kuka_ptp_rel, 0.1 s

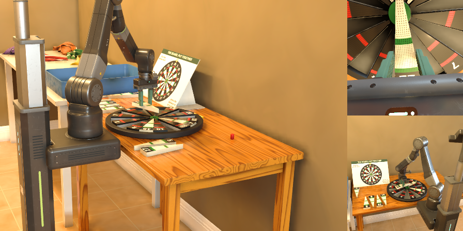R joints -38 34 102 -1 44 119, 427 201 92, 0 -1 -100, -99 -17 0, 40. Torso joints 446. Base. Camera -553 -1919 700, 45 85 -28, 88 -47 2

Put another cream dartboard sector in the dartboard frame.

PTP_REL {A1 -1.48, A2 1.52, A3 -2.07, A4 -0.14, A5 0.47, A6 4.15}
GRIP(30.1)
